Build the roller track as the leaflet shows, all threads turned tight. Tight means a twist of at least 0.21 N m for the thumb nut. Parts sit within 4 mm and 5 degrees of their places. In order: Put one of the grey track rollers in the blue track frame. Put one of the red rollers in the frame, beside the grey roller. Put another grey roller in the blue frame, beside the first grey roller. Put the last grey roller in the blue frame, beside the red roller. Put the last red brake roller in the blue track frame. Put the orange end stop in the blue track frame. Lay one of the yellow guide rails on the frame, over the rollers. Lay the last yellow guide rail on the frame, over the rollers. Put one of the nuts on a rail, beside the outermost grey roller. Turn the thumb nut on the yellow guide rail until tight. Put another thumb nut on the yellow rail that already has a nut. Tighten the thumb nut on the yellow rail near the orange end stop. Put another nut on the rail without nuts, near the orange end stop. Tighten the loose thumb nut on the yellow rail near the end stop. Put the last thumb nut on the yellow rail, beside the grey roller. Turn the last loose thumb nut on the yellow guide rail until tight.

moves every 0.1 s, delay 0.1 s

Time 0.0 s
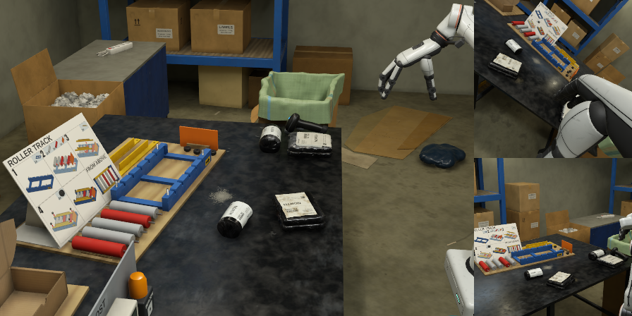C525 R647664718500600501401500512136t521485675i530648677m506649678r482650673l460647646e699639626

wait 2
Ri501500500m501500500r500485502l500497502
Ri503500500m502500500r501441491l502469509
Rm503500500r502417458l509424494
Ri502501500r503433425l510416454
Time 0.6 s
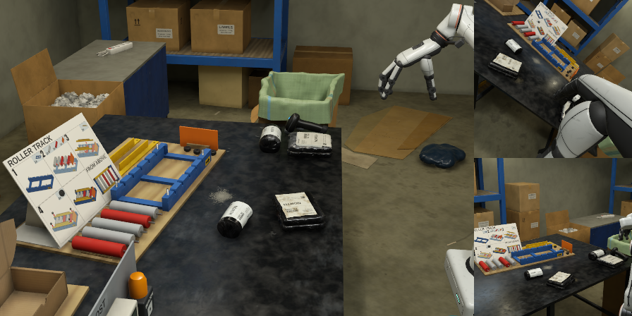C525 R647664718500600501401500512136t521485675i532648677m507649678r483604669l462624654e699639626

Rr502471437l506449436
Rl501487453
R500500499r501500493l500501482
Rr501500497l500502494
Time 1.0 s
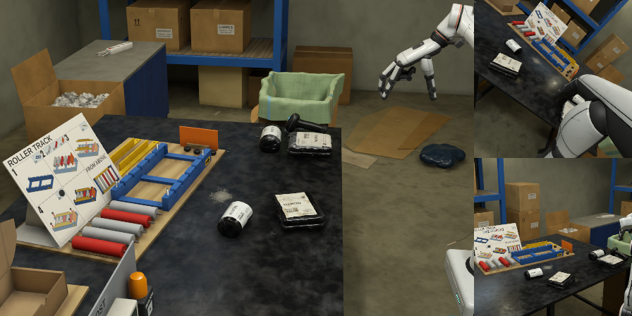C525 R647664718500600501401500512136t521484675i533648677m509649678r485557596l469554590e699639626

R500498500l501501496
R500494500e500495501
R500490499l501500498e500489500
R500485499e500484499
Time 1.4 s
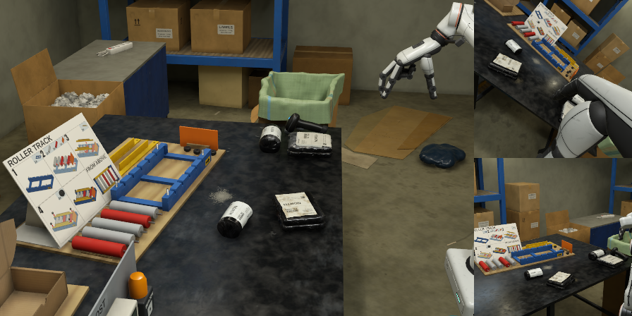C525 R647662719500600500401500512136t521484675i533648677m509649678r486557594l470555586e699638626

R500481499e500481500
R500477500e500480501
R500473500e499479503
R500473499e500479502
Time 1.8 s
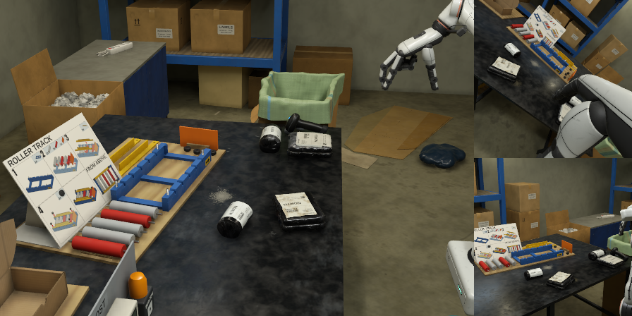C525 R647653719500600501401500512136t521484675i533648677m509649678r486557594l470555585e699631626

R500478499e500480500
R500481499e500480499
R500481499e500480499
R500480499e500479499
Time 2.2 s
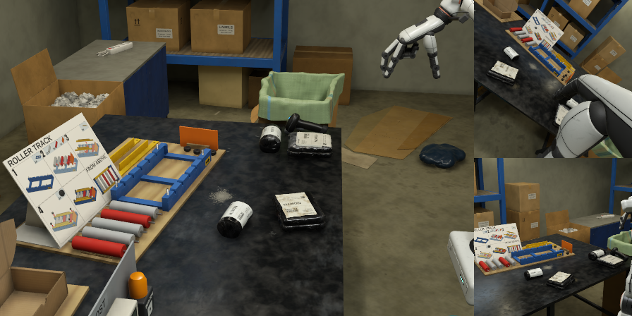C525 R647644718500600501401500512136t521484675i533648677m509649678r486557594l470555585e699622626

R500479500e500479500
R500478500e500479500
R500478499e500479500
R500479499e500479499
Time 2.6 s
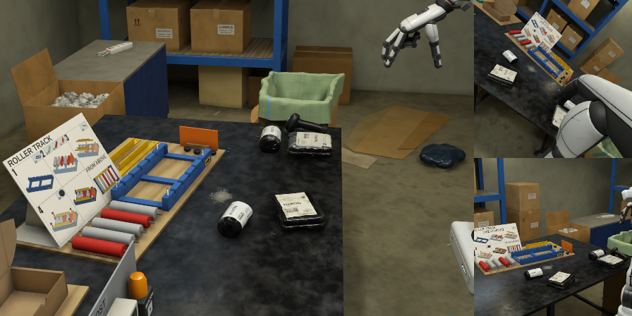C525 R647635719500600501401500512136t521484675i533648677m509649678r486557594l470555585e699613626

R499479499e500479500
R499480499e500479500
R500479499e500479500
R500479499e500480500
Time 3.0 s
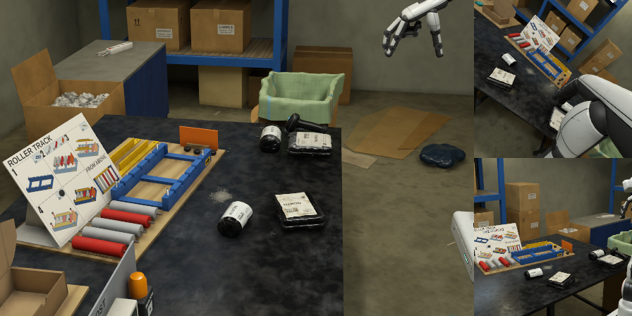C525 R647626718500600501401500512136t521484675i533648677m509649678r486557594l470555585e699603626

R500479500e500480500
R500479500e500480500
R500480499e500479499
R500480499e500479499
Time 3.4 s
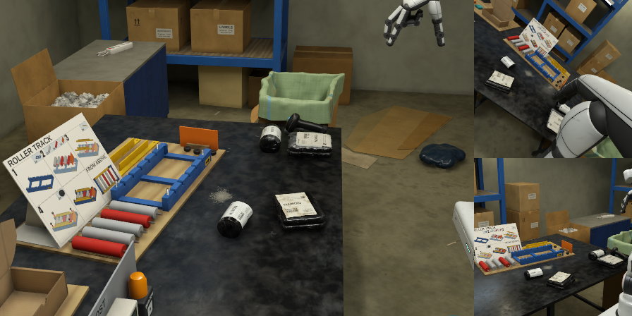C525 R647616719500600501401500512136t521484675i533648677m509649678r486557594l470555585e699594626

R500478499e500479500
R500479499e500479500
R500482499e500479499
R500485499e501479497
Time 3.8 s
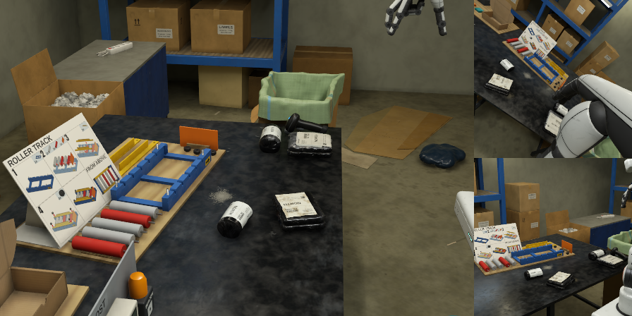C525 R647608718500600501401500512136t521484675i533648677m509649678r486557594l470555585e699585626

R500490499e500485498
R500495500
hold
hold
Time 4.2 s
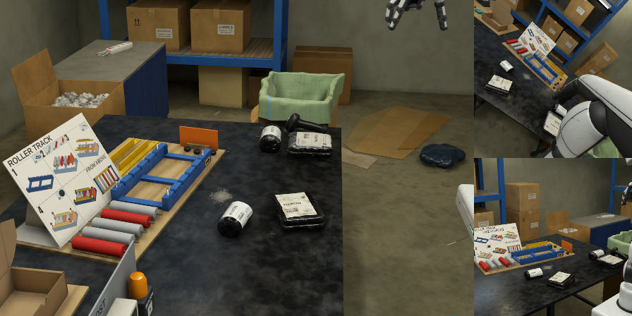C525 R647604719500600501401500512136t521484675i533648677m509649678r486557594l470555585e699579625

hold
hold
B502498500
R500499499 B508495500
B515490500
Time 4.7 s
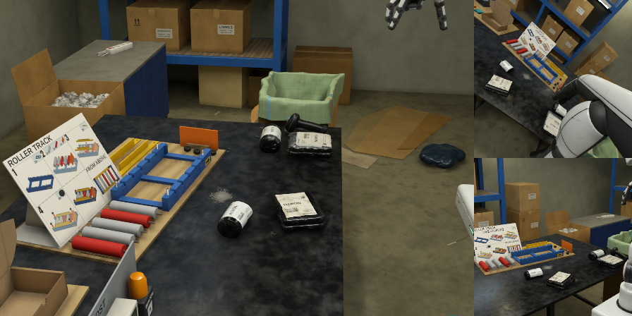C525 R647604719500600501401500512136t521484675i533648677m509649678r486557594l470555585e699579626

B522485500
B529481500
B535477499
B540473499
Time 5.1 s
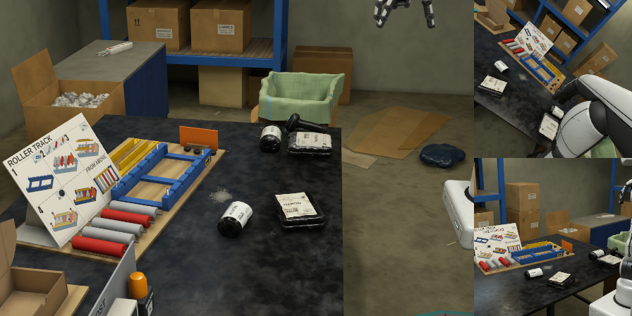C525 R637604727500600501401500512136t521484675i533648677m509649678r486557594l470555585e691579633

B546469500
B550467500
B553465500
B556463499
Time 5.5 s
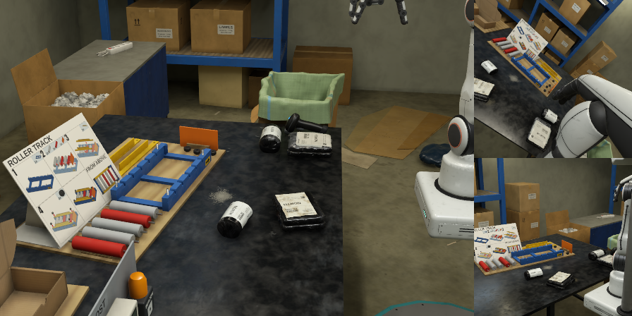C525 R619604743500600501401500512136t521484675i533648677m509649678r486557594l470555585e673579648

B558461499
B558461500
B558462500
B558462499
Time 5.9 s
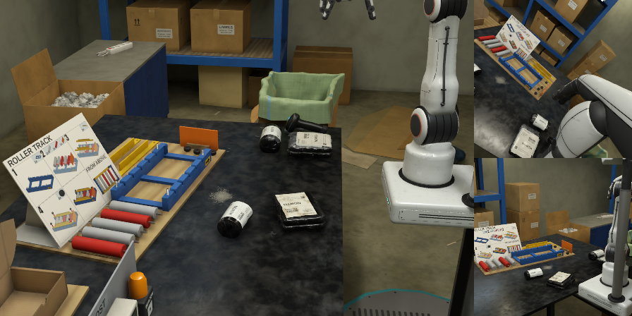C525 R596604763500600500401500512136t521484675i533648677m509649678r486557594l470555585e650579668

B556463499
B554464500
B550467500
B545470500
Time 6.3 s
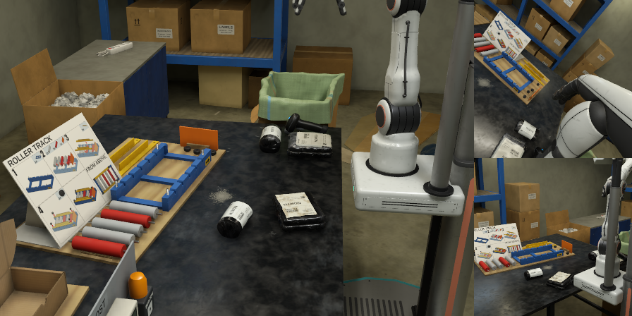C525 R574604782500600500401500512136t521484675i533648677m509649678r486557594l470555585e628579687

B540473500
B534477500
B529481499
B522485499
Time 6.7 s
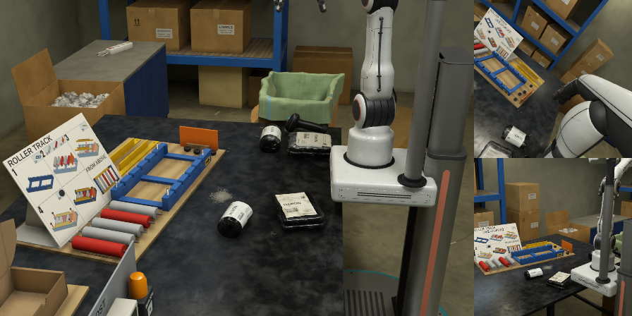C525 R559604796501600500401501512136t521484675i533648677m509649678r486557594l470555585e612579701

B515490500
B508495500
B506497500
B515494500
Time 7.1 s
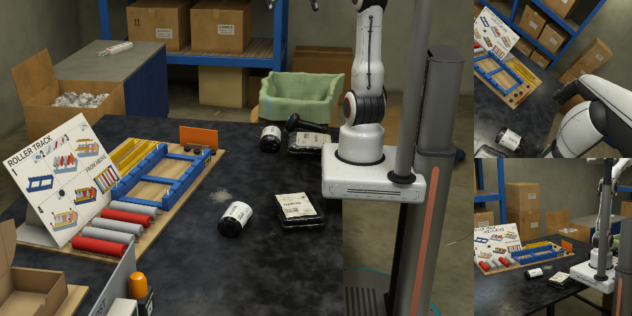C525 R554604800501600500401501512136t521484675i533648677m509649678r486557594l470555585e605579707

B530489500
B542484500
B546483500
B541485500
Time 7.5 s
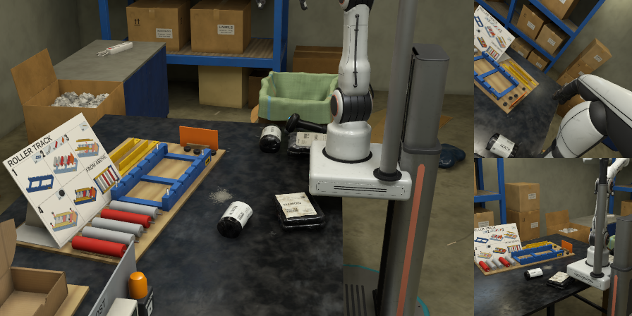C525 R541604807500600501401500512136t521484675i533648677m509649678r486557594l470555585e595579712

B529490500
B513495500
hold
hold
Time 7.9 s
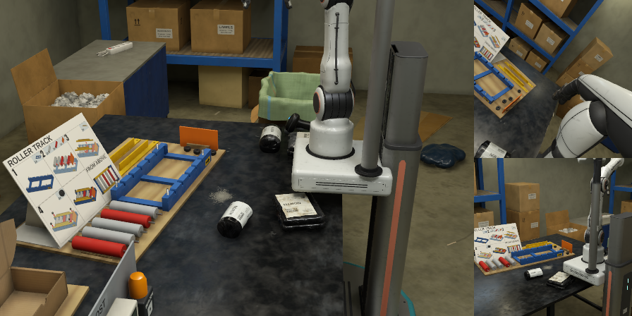C525 R530604812501600500401501512136t521484675i533648677m509649678r486557594l470555585e582579719

hold
hold
hold
hold
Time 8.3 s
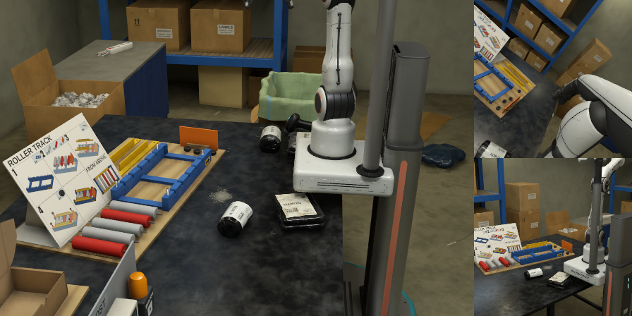C525 R531604812500600501401500512136t521484675i533648677m509649678r486557594l470555585e583579719

hold
R497503495t500505501i501495501m500495500
R493508489t500510502i501489501m500489500
R486515480500499500500t500512501i500490500m500488500
R480520472t500513500i500494498m500488500
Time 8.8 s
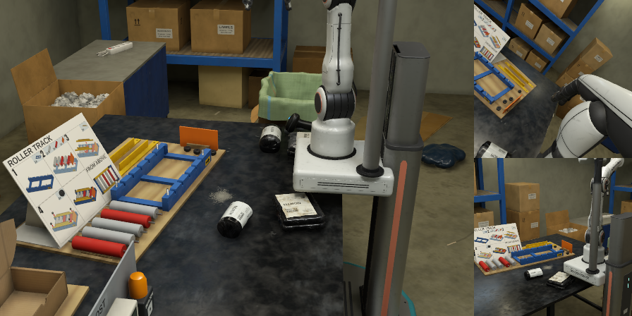C525 R530606810500600500401500512131t521490676i534640680m509643678r486557594l470555585e583579716

R476525466500497501500t500510500i500493499m500488500
R474528463500495501500t500511500i500489500m500488500
R473530461499492502500t500511500i500488500m500488500
R473530461499490502500t500510500i500489500m500488500
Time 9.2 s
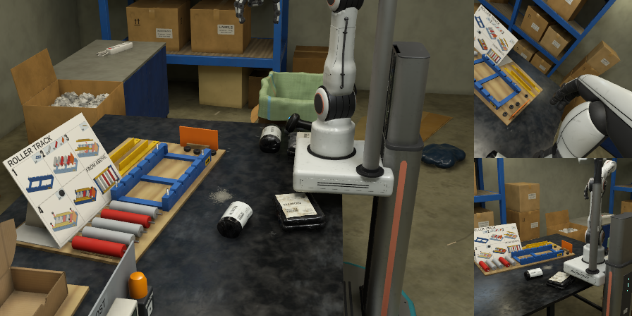C525 R520617796500600500400500508101t522505677i534628678m509627678r486557594l470555585e586579704

R474529463499490502500t500510500i500489500m500488500
R473529462498489503500t500509500i500488500m500488500
R473530462498488503500t500509500i500488500m500488500
R473530463498488503500t500509500i500488500m500488500
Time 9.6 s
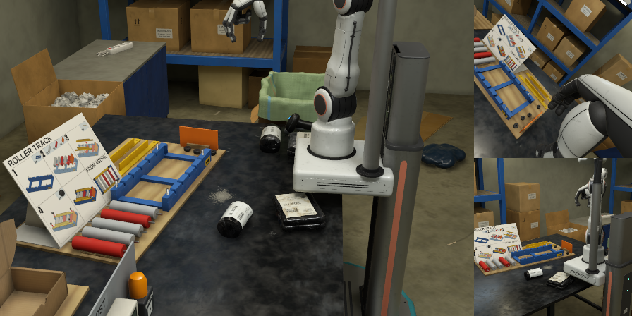C525 R508630779498600499400498492072t522518677i534613678m509611678r486557594l470555585e590580698

R473530462498488503500t500510500i500489500m500494500
R473530462498489503500t500510500i500495500m500495500
R473529463498489503500t500501500
R472530462498488503500t501509498i500494499m500492498r499501497l500501498
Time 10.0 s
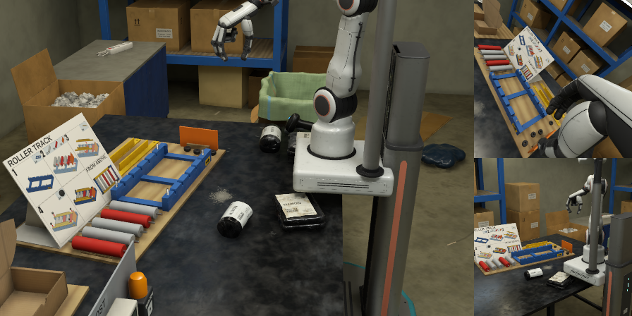C525 R496643763496600496403496475048t522530677i534599678m509600678r486557594l470555585e593580698

R473530463498488504500t500504500i500498500m500499500r499501500l500500499
R473530463498489504500t500508499i500496499m500497499r500500499
R473529463498489503500t501516496i499493498m500494498r500501497l500500497
R472530462498488503500t499499500i500501500m500502500r500500501l500500501
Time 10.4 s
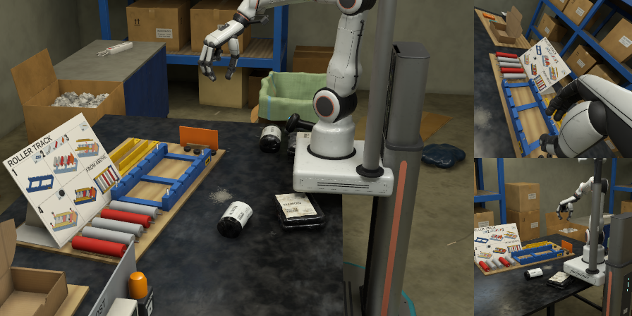C525 R484657746494600494409492459038t522537676i534596678m509596677r486557593l470556584e593580702

R473530463498488503500
R473530463498489504500m500505502
R472530463497489504500t500497501
R473530463497489503500
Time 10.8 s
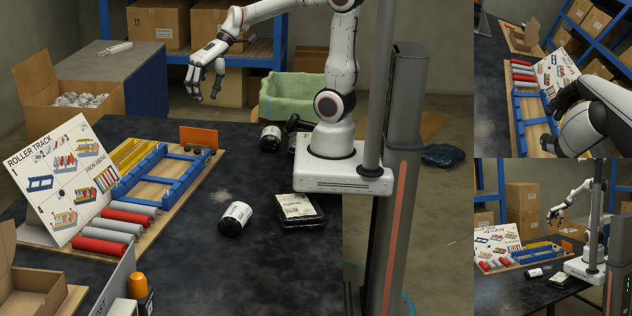C525 R472670730494599491418489443039t521537676i534596678m509597677r486557594l469556585e585579709

R473530464498488503500
R473529464498488504500
R472529463498489504500
R472529463498489504500
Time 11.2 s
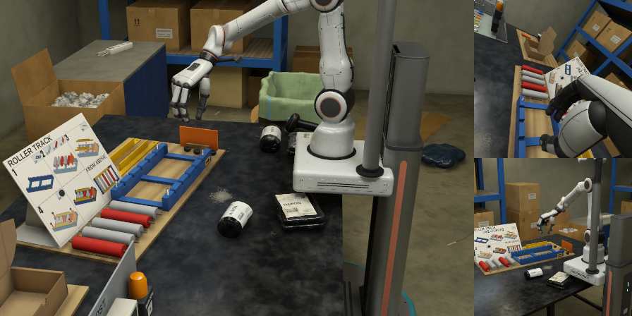C525 R460684713493599487430486430040t521536677i534597678m509597678r486557594l469556585e571580715

R472530463498489504500
R472530463498489503500
R472530463497488503500
R472530463497488504500
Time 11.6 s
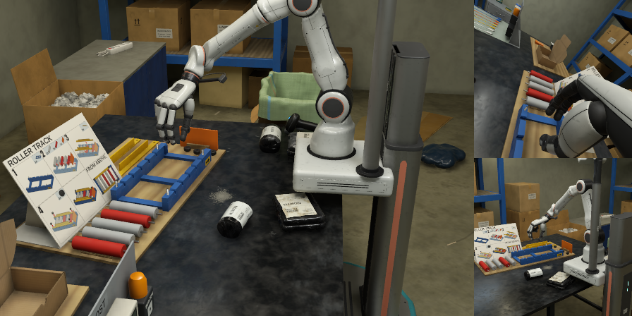C525 R448697696493598484444483419040t521536677i534597678m509597678r486557594l469556585e553585717

R472530464498489504500
R472530463498489503500
R472529464498490503500
R472529464498492503500
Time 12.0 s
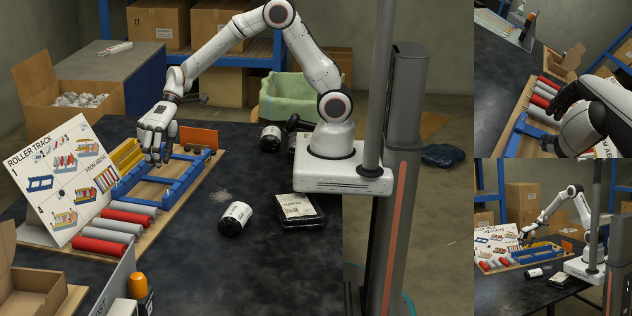C525 R436710680494598481460480411040t521536677i534597678m509597678r486557594l469556585e533595715

R473528464498494503500
R474527465498496503500
R477524470
R482519477499499502500
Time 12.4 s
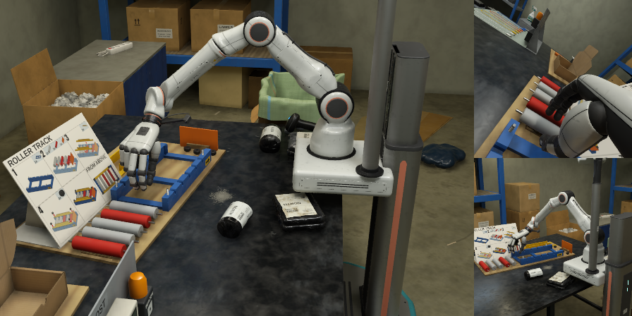C525 R425723664494597478469478407040t521536677i534597678m509597678r486557594l469556585e518608710

R488511485
R493506492
R496502497
hold
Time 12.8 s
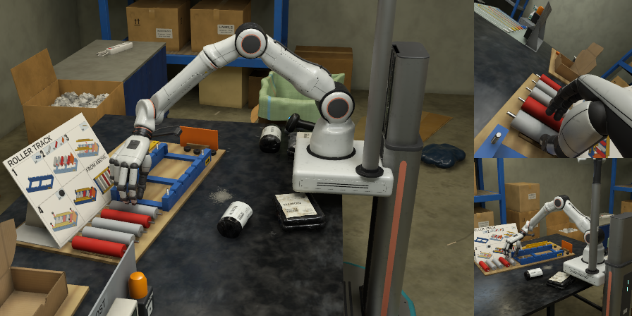C525 R419729656494597478471477407040t521536677i534597678m509597678r486557594l469556585e513615707

hold
hold
hold
hold
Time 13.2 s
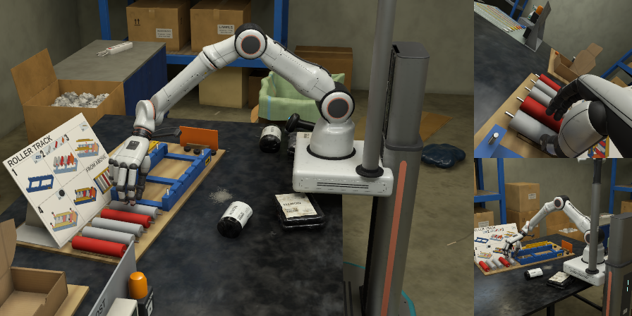C525 R418730656493597478471476407040t521536677i534597678m509597678r486557594l469556585e512615707

R502498501
hold
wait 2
R499503502
R498509503501499500500
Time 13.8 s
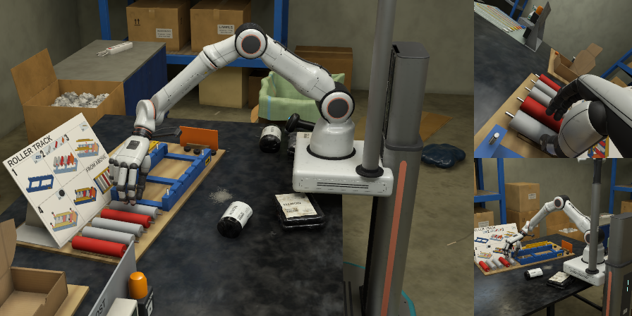C525 R419729656493597478471476407040t521536677i534597678m509597678r486557594l469556585e513615707

R498516503502499499500
R499519502
R500515501501500500500
R501509501
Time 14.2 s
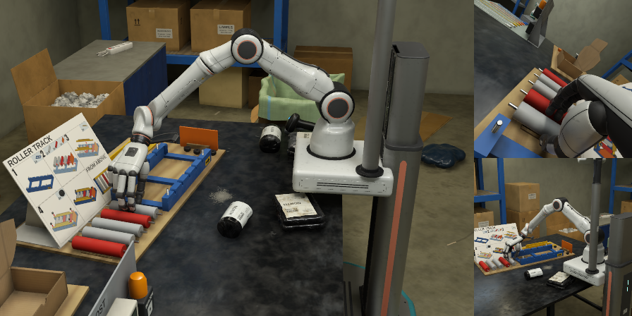C525 R418737657494598479471479407040t521536677i534597678m509597678r486557594l469556585e510619707

R501503500
hold
hold
hold
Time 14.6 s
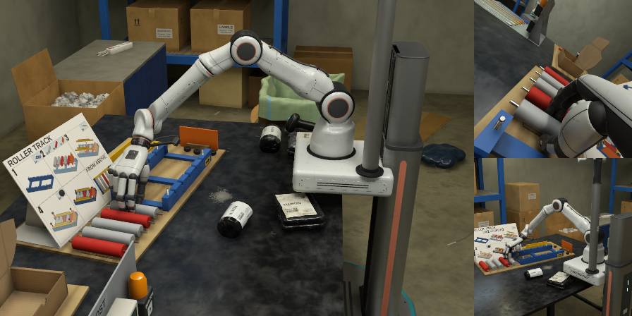C525 R418738657494598480471479407039t521536677i534597678m509596678r486557594l469556585e509620707

hold
Rt500504500i500498500
Rt500509500i500493500
Rt500512500i500489500
Rt500504499i500499500m500498500
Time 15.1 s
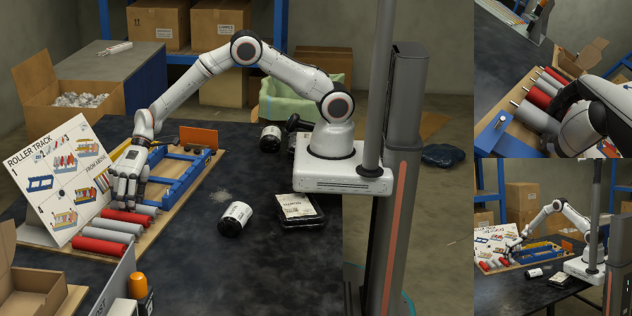C525 R418738657494598480471479407036t521538677i534595678m509596678r486557594l469556585e509620707

Rt501513496i499495498m500493498r500500497l501500497
Rt503522493i498490496m500489496r500500496l501501496
R501499501t503524492i498489496m500489496r500500496
R501494501t503526492i498487496m500488496r500500496l501501496
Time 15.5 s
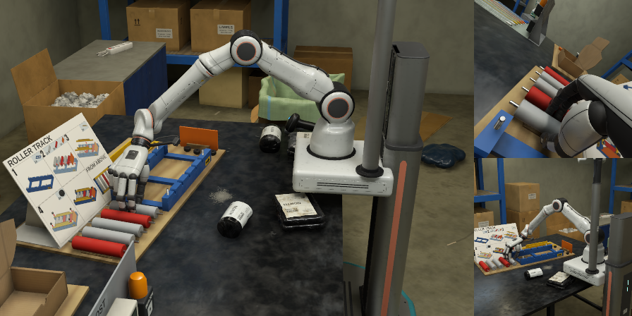C525 R417738657494598480471479407034t521540677i534595678m509595677r486557591l470556582e509620707

R501486501i498487497r500500496
R501473501t502525493r500501496l501501497
R502463504r500501496l500501497
R504457514
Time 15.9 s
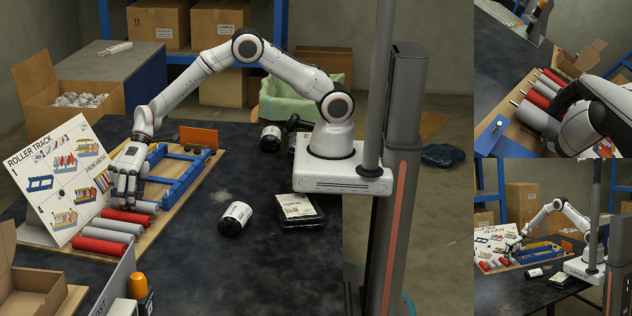C525 R418733657494598480471479407033t521540677i534594678m509595677r486557586l470557578e511617707

R507458525r500501496l500501497
R511469537
R513481546r499501497l500501497
R514492550
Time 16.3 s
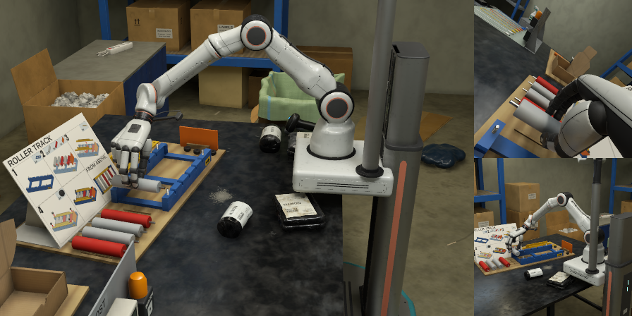C525 R420717667493598480471479407033t521540677i534594678m509595677r486559582l469559574e518608711

R514500551r499502498
R515507549500499498500
R513511544
R511517535
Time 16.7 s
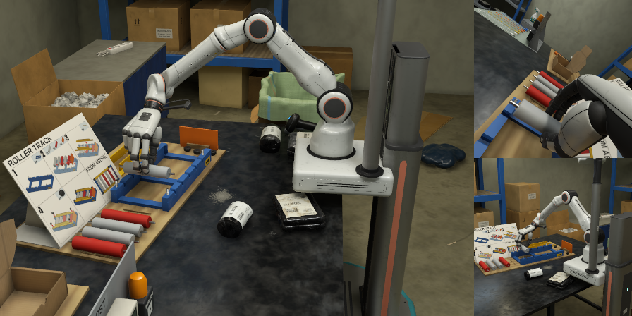C525 R426717688494598479471478407033t521540677i534594678m509595677r485560580l469559572e521606720

R508519524
R504516512
R502509504
R501504501
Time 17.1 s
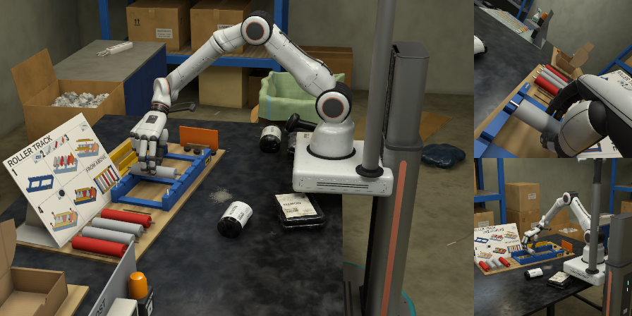C525 R429724698495598479472479407033t521540677i534594678m509595677r485560580l469559572e519609725

hold
hold
hold
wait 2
R502499500
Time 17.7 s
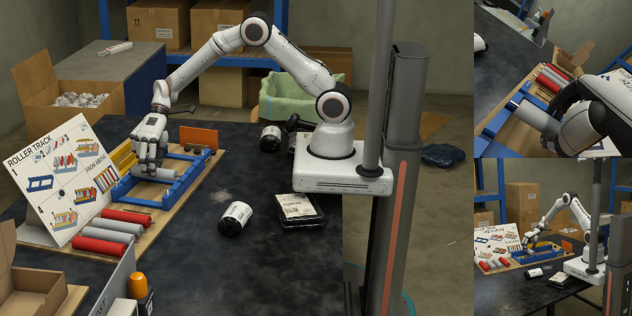C525 R429726699495598480472479406033t521540677i534594678m509595677r485560580l469559572e519610726

hold
R501498500
hold
hold
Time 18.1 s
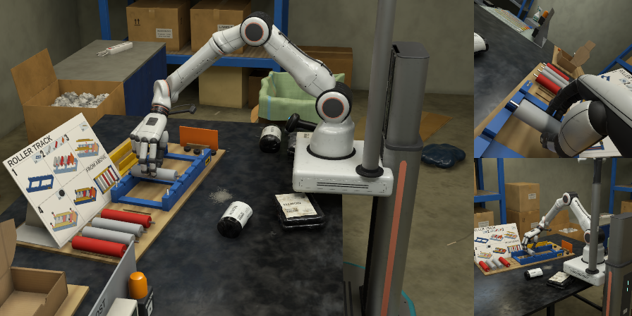C525 R429726699495598480472479406033t521540677i534594678m509595677r485560580l469559572e519610725

R501503501
R501508501
R501513501
R500514501
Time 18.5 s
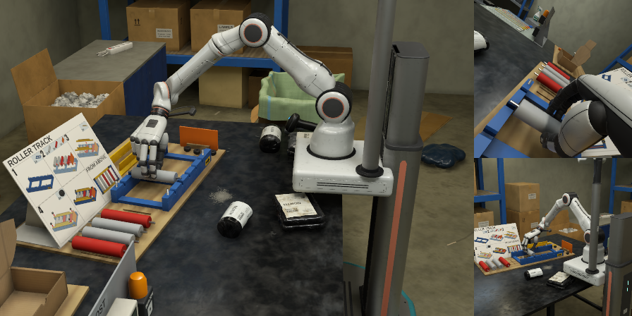C525 R429729699495598480472479406033t521540677i534594678m509595677r485560580l469559572e518611726

R501511501
R501506501500500500500
R501502501
hold
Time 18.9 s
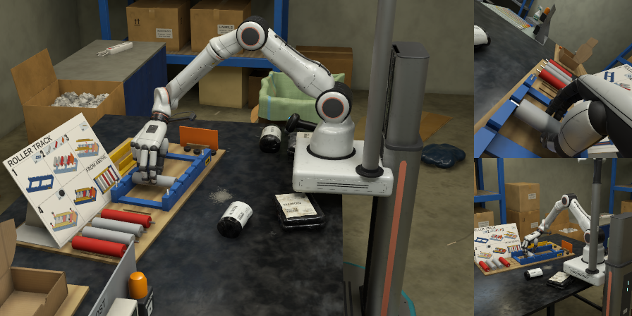C525 R429733699495598480472479406033t522540677i534594678m509595677r485560580l469559572e516613726

hold
R501499500t502519495i499490498m499491498
Rt501506498i500497499m500497499
Rt500499500i500501500m500501500
Rt500499500i500501500
